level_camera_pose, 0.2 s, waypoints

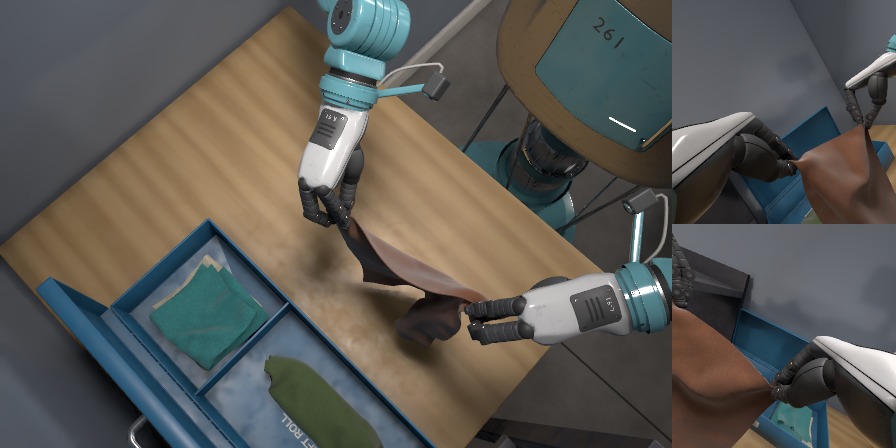R 9 645 205, 12 89 -45, -62 -28 -73, 0, tips 14 39 125, 23 47 125, 5 47 125. L 157 595 82, -56 83 3, 77 51 38, 0, tips 13 -41 125, 22 -50 126, 4 -50 126. Base. Camera 1773, 1 96 29, 100 -1 0
R502661301512589455438472427000t500500500i500500500m500500500 L539649270444583503577551538000t500500500i500500500m500500500 B500500500

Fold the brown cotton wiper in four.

R501659300505591459439470427000t503518493i497490496m500495498 L539651269444583503578551538000t504481493i497513495m501506497
